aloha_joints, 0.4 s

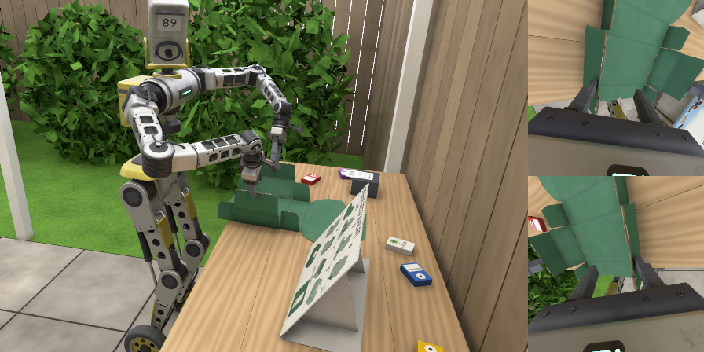R joints 61 52 -68 106 90 -73 48, 430 -145 163, 1 44 -90, -1 -90 -44, 66. L joints 93 50 -109 104 107 -53 45, 433 131 164, 0 -45 -89, -1 -89 45, 66. Torso joints 457. Base. Camera 742 -1380 749, -21 90 -39, 97 25 5
[1.629, 0.865, -1.911, 1.818, 1.871, -0.919, 0.779, 0.60, 1.069, 0.904, -1.191, 1.841, 1.564, -1.272, 0.842, 0.60, 0.457, 0.000, 0.000, 0.000]

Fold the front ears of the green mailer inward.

[1.753, 0.760, -1.908, 1.835, 1.804, -1.110, 0.596, 1.00, 1.186, 0.909, -1.229, 2.012, 1.489, -1.484, 0.725, 1.00, 0.455, 0.000, 0.000, 0.000]
